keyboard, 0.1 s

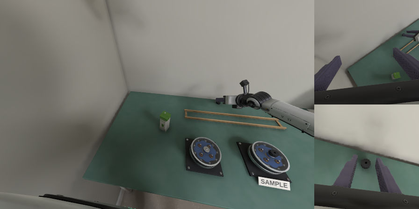R 432 467 524, 1 66 75, 100 0 -1, 44. L -99 -84 457, 40 76 52, 79 0 -61, 128. Base. Camera 518, 0 70 72, 100 0 0

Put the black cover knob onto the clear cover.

-
